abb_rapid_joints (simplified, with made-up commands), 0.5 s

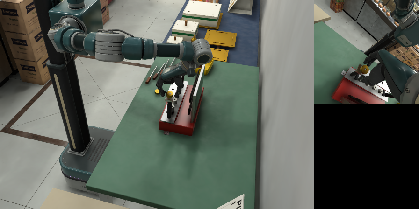R joints 109 31 -119 64 -51 115 27, 539 -227 195, 0 -1 -100, -100 -4 0, 38, tips 15 20 125, 24 73 126, 6 73 125, -10 40 66, -21 39 58. Torso joints 643. Base. Camera 733 -1131 918, -20 74 -65, 96 27 1
MoveAbsJ [109.4,31.5,-119.2,63.8,-51.4,114.9,26.6], v10, fine, tool0;
g_MoveTo 38.2;
Set_thumb [14.7,20.0,124.5];
Set_index [24.0,73.0,125.6];
Set_middle [6.2,73.4,125.3];
Set_ring [-9.7,40.4,66.0];
Set_little [-21.5,39.2,58.4];
Set_torso [642.6];
Set_base [0.0,0.0,0.0];

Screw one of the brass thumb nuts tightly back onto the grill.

MoveAbsJ [117.7,31.1,-124.2,87.7,-80.5,108.7,-24.1], v200, fine, tool0;
Set_thumb [14.8,20.1,124.5];
Set_index [23.9,73.1,125.6];
Set_middle [6.3,73.2,125.2];
Set_ring [-9.8,40.6,65.6];
Set_little [-21.2,39.3,58.5];
Set_torso [643.4];
Set_base [0.1,0.0,0.0];
